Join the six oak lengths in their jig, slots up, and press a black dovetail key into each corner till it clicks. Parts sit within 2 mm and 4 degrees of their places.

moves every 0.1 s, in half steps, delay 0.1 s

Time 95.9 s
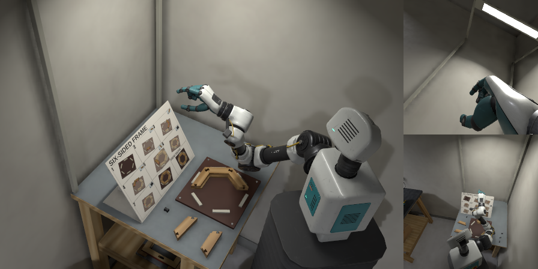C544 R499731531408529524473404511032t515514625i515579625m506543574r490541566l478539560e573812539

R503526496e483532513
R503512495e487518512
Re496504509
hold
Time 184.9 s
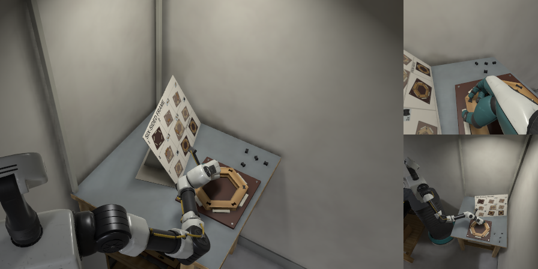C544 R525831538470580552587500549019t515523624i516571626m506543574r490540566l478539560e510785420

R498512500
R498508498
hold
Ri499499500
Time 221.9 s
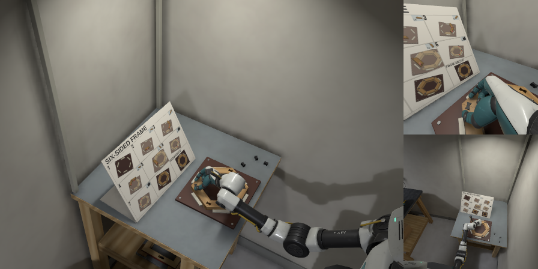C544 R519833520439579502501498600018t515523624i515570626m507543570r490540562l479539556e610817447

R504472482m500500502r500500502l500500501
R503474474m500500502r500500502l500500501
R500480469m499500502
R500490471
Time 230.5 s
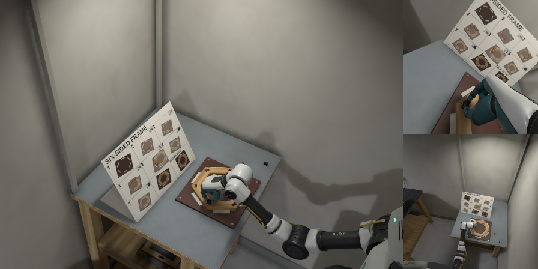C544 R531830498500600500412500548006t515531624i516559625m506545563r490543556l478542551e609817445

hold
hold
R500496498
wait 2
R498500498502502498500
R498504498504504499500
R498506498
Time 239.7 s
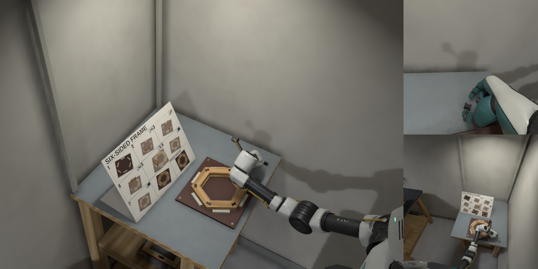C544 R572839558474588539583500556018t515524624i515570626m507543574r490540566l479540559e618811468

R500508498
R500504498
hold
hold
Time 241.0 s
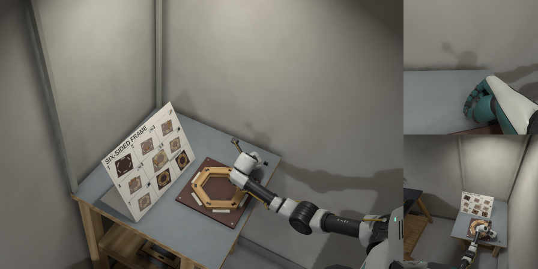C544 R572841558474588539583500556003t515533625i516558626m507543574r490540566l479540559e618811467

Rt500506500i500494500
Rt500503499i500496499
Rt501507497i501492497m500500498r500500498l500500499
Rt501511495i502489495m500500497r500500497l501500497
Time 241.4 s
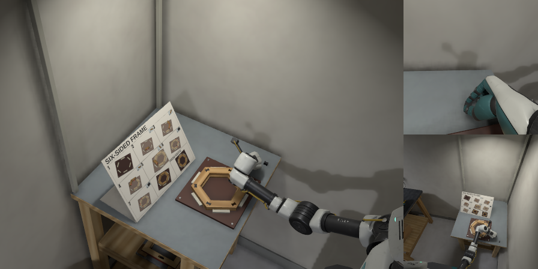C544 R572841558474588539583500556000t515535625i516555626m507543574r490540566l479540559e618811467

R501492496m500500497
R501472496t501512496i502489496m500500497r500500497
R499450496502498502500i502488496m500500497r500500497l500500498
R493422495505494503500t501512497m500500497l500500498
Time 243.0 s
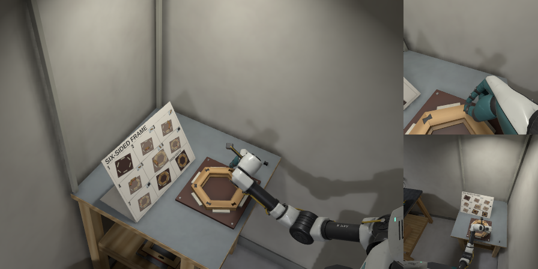C544 R556827543459588523549499587000t515536625i516554626m507545563r490542556l478542551e619817461

R503510496
Rt501509497i501491497r500501499
Rt501506498i501494498m500499501r500501501
Rm500499502r500500502l501499501
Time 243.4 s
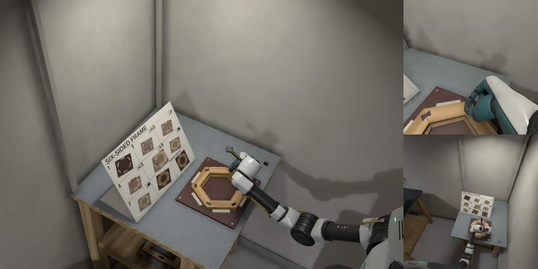C544 R556830543459588523548500588000t515536625i516555626m507545563r490542556l478542551e620818460

R500498498505506497500m500499503l501499502
R501504496514516493500r500499502
R499510494516518491500
R499508496511512494500
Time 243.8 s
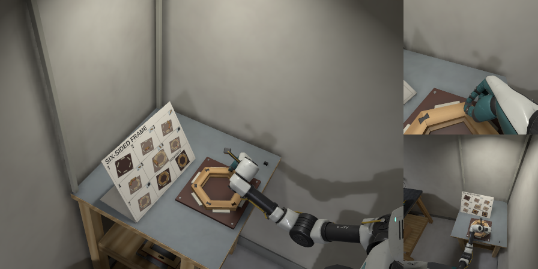C544 R556831543464588530554494584000t515536624i516555626m507544566r490542559l479541553e619818459

R498506498
R500504498
R503504496
R503502496
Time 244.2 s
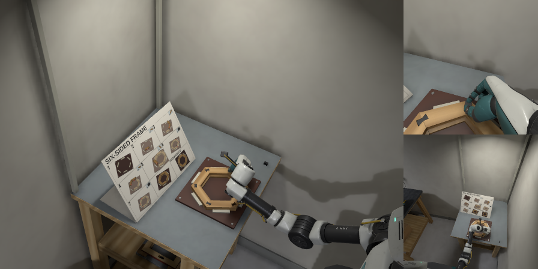C544 R556833543466588534556490582000t515536624i516555626m507544566r490542559l479541553e617818457

hold
hold
R500496498i501493498m500500501l500500501
R500492498t500508498i501491497
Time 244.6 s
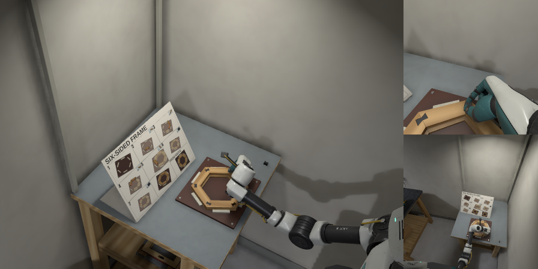C544 R556833543466588534556490582000t516536624i516555626m507544566r490542559l479541553e618818457

R500490498505498497500t500509498i502490497m500500499r500501499l500500499
R500492498507498493500t500506499i501493498m500500499
R500496498507498493500l501500500
Rt501506498m500500501r500500501
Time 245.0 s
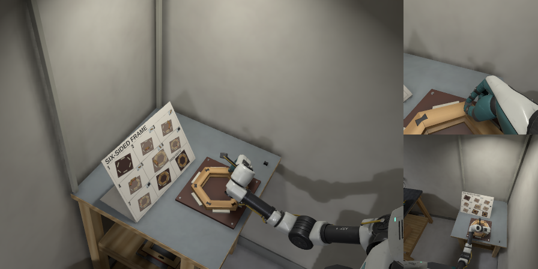C544 R556833543468588536555486582000t515536625i516555626m507544565r490542558l478541553e617819456

R500498498
R503500496
R503502496
hold
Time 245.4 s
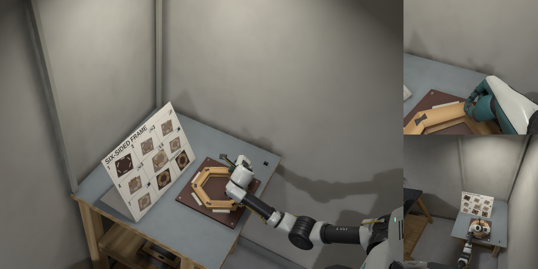C544 R556833543469588537555485582000t515536625i516555626m507544566r490542559l479541553e617819456

R500502498t500508498i501492497
Rt500509498i501491497m500500499r500500499
Rt501510497i502490496m500500498r500500498l500500499
Rt501511497i502489496l500501498
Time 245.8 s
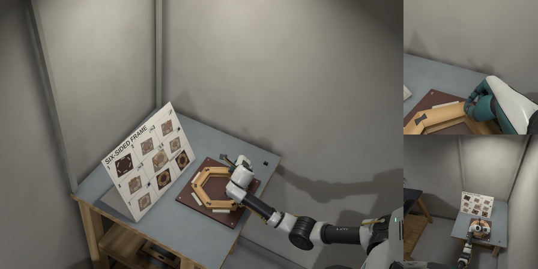C544 R556833543469587537555485582000t515536625i516554626m507544566r490542559l479541553e618819456

Rt501512496i502488495m500501498r500501498
R500498498i502487495
R500494498r500501499l500500499
R500490498495500503500m500500499
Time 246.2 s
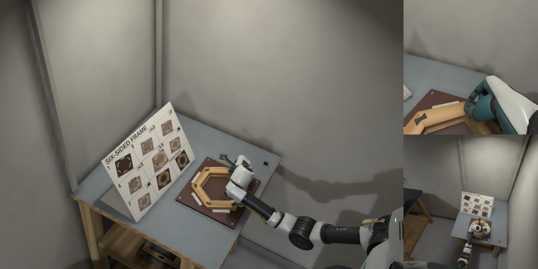C544 R556833543469588537555485582000t515536625i516554626m507545564r490543557l478542552e618819456

R502490498488498508500t501511496i502490496
R502492498486498507500t500507498i501493498
R504496499t500506498i501494498m500499501r500499501l501500501
R502498498m500499502r500499502l501499502
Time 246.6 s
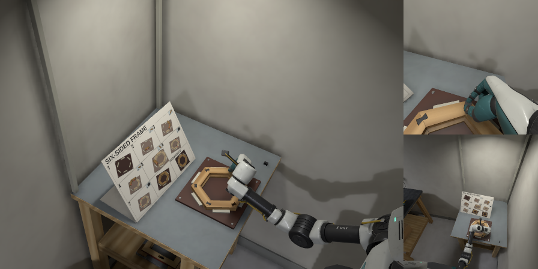C544 R556833543465589530555493583000t515536624i516555626m507545563r490543556l478542551e618818458

R501500496m500499503
R501500496l500499502
R501500496
R500500498
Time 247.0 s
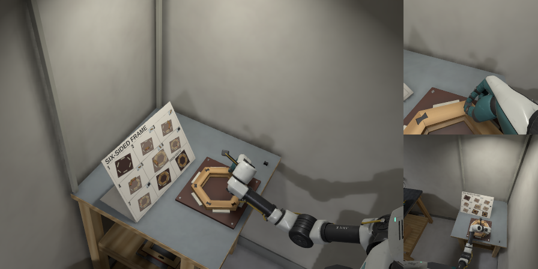C544 R556833543465589530555493584000t515536624i516555626m507544566r490542558l479541553e618818458

hold
hold
R500494498t501508498i501492497
R500492498502500498500t501507498i501493498
R501492496512500492500t501506498
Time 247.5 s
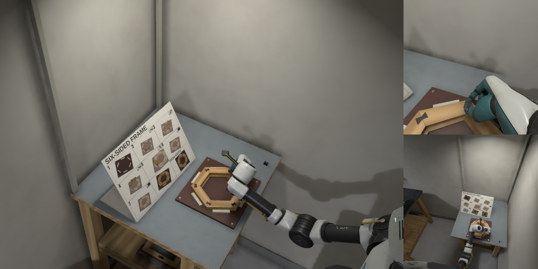C544 R556833543465589530555493584000t515536624i516554626m507544566r490542558l478540554e618818458

R499494494520500484500i501494498r500499501
R499496494517500485500
R499496496m500500501
R500498498
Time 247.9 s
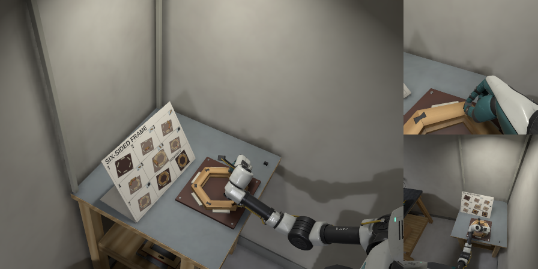C544 R556833543473588538553481582000t515536624i516554626m507544566r490541559l478540554e617818456

R500500498
R500500498
R501502496
Rt500507498i501492497
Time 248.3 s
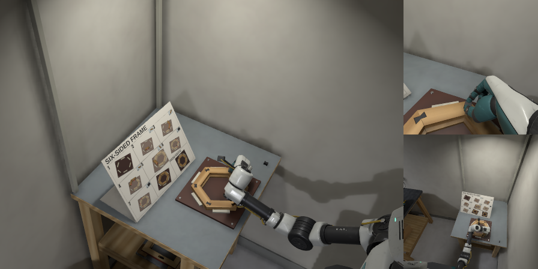C544 R556833543473588539553480582000t515536624i516555626m507544567r490541559l478540554e617818455

Rt501508498i502491497m500500499r500501499l500501499
Rt501509498i502489497m500500498r500501498
Rt501510497i502488496m500500497l500501498
Rt501511497i502487495r499501498
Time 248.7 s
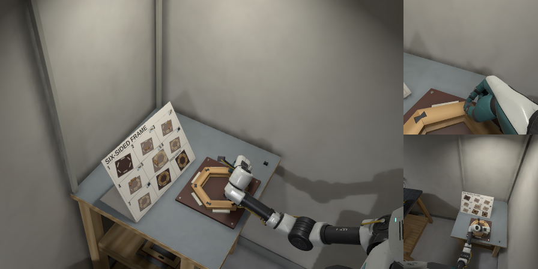C544 R556833543472588539553480582000t516537624i517555626m507544566r490542558l478541553e617819455

R500498498i502487495m500501498
R500494498t500512496
R502492498498500500500r500500499l500500499
R502492498496502499500t501510497i502489496
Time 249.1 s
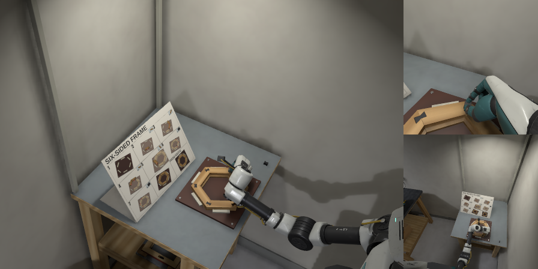C544 R556833543473588539553481582000t515536624i517554626m507545563r489543557l478542552e617818455

R502492498496502499500t501506498i501492497
R500496498t501505499i501494498m500499501r500500501l501500501
R502498498m500499502r500499502l501499502
R502500498m500499503
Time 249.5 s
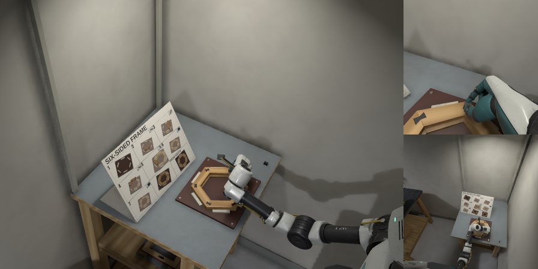C544 R556833543473589537554482582000t515536625i517554626m507545563r490543556l478542551e616818456

R502500498t501507498i500494498r500499502l501499502
R501502496
hold
Ri501493498
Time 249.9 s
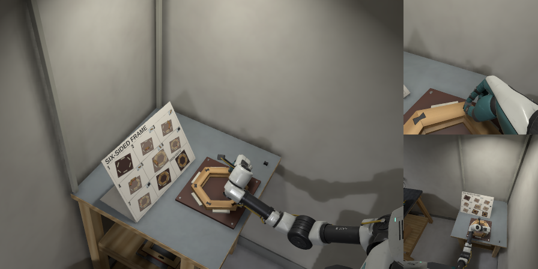C544 R557833543473589537554482582000t515536625i516555626m507544566r490541559l479540554e616818456

Rt500508498i501491497
Ri502490496m500500499r500501499l500501499
Rt501510497i502489496m500501498r500501498l500501498
R500498498t501512496i502488495
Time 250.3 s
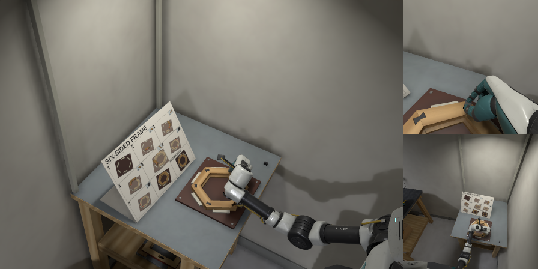C544 R557833543473589537554482582000t515536625i516554626m507544566r490542559l478541553e616818456

R500486498i502487495m500501498r500501498
R500474498m500500498l500501499
R500472498t501510497i502489496
Rt500507498i501493498
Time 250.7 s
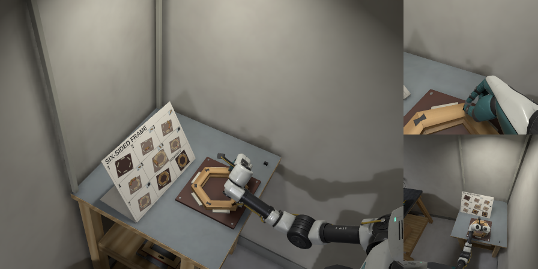C544 R556832543473589537554482582000t515536625i516554626m507545564r490543557l478541552e616817456

Rt500506498i501494498m500500501r500499501l501499501
Rm500499503r500499502l501499502
hold
R501498496495500503500
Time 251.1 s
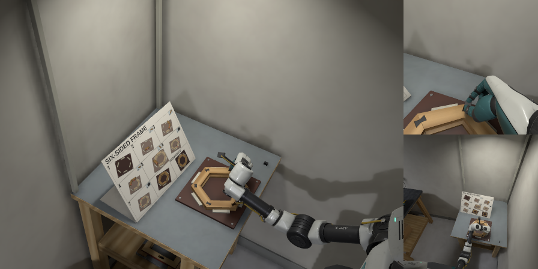C544 R556830543473589537554482582000t515536624i516555626m507544565r490542558l479541553e616817456

R501500496488502510500
R502500498480502516500
R502502498478502518500
R502502498483502515500
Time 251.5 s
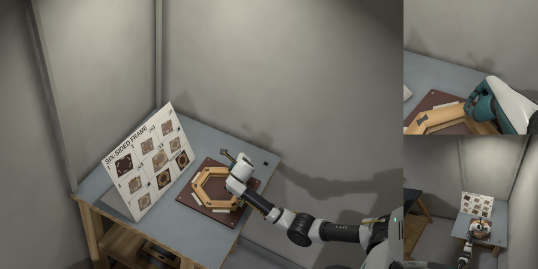C544 R556831543469590531555491583000t515536624i516555626m507544566r490542558l479541553e616816458

hold
R501496496497500504500
hold
hold
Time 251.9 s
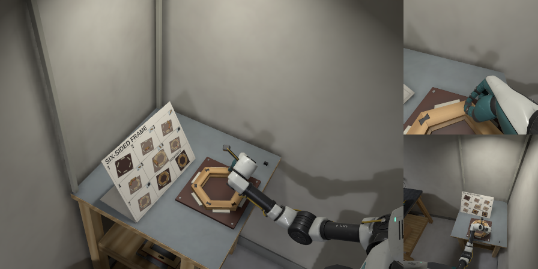C544 R556831543462589524556501583000t515536624i516555626m507544566r490542558l479541553e617816460

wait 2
R502500498498502502500
R502502500495502503500
R502502500495502503500
R502502498
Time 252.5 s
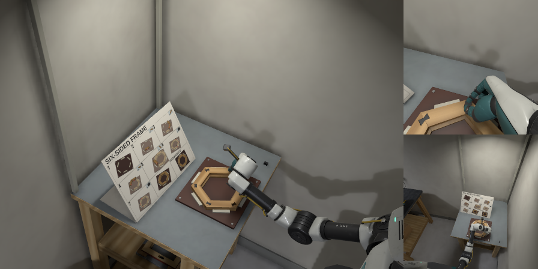C544 R556832543462589523557503582000t515536624i516555626m507544566r490542558l479541553e617816460

R503502496
R503502496
hold
hold
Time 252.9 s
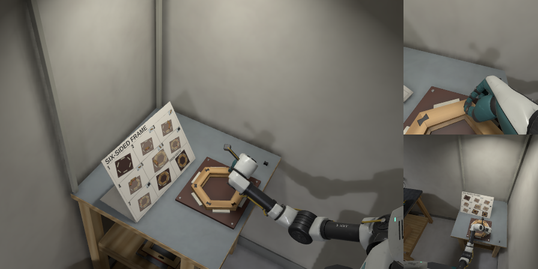C544 R556833543461590522557504582000t515536624i516555626m507544566r490542558l479541553e618816460

R500496498
hold
hold
hold
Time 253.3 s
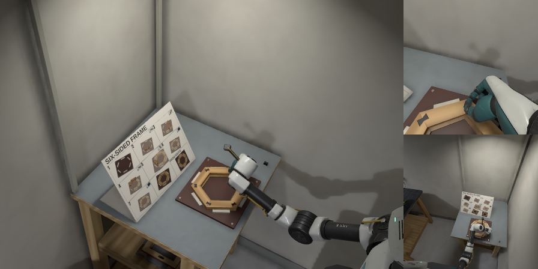C544 R556833543461589522557504582000t515536624i516555626m507544566r490542558l479541553e617816460

R500494498
R500494498502500500500
R500494498504500499500
R500498498t502506499m500500501r500499501l500499501
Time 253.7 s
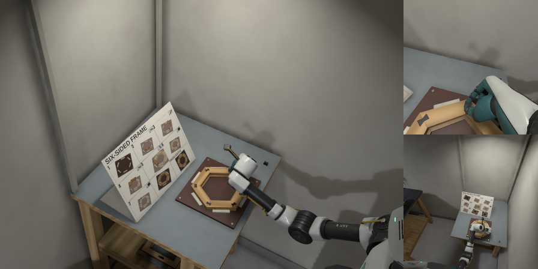C544 R556833543461589522557504582000t515536624i516555626m507544566r490542558l479541553e617816460

hold
R502498498
R502500498
hold
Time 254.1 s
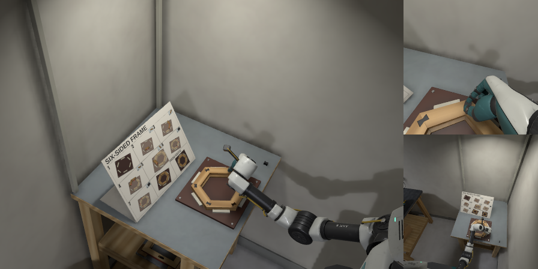C544 R556833543462589524557503582000t516536625i516555626m507544567r490541559l478540554e617816460

R501500496
R501500496
hold
R500498498
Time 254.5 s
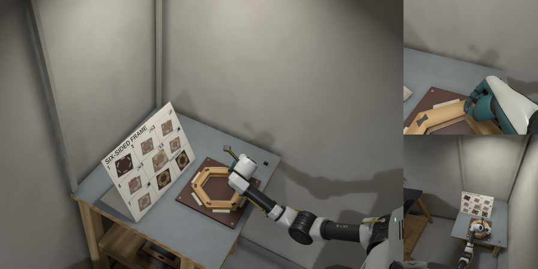C544 R556834543462589524557503582000t516536625i516555626m507544567r490541559l478540554e618816460

Rt500506498
Rt500508498i501492498
Rt500504499i500496499
Rt501500500i500500499
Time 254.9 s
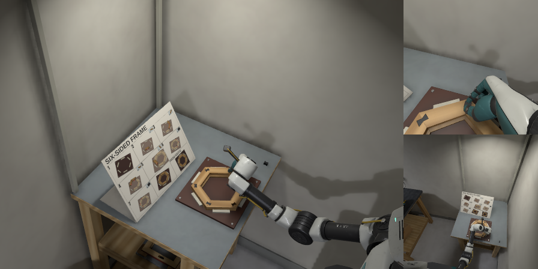C544 R556834543462589524557503582000t515536625i516554626m507544567r490541559l478540554e618816460

Rt500498500i500502500
Rt500495500i499504500
Rt500489500i499511500m500500502r500500502l500500501
Rt500485499i499517499m500499503r500499504l500499503
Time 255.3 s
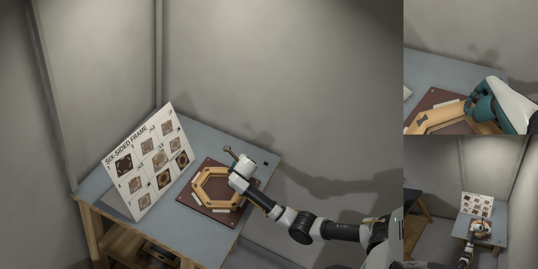C544 R556834543462589524557503582002t515533625i516556626m507544567r490541560l478540554e618816460

Rt500485499i499518499m499500505r500499505l501499504
Rt500493499i499513499m499500505r500499503l501499504
Rt500501500i500501500r500500502l501500502
Rt500505501i500496501m500500502r500500502l500500501
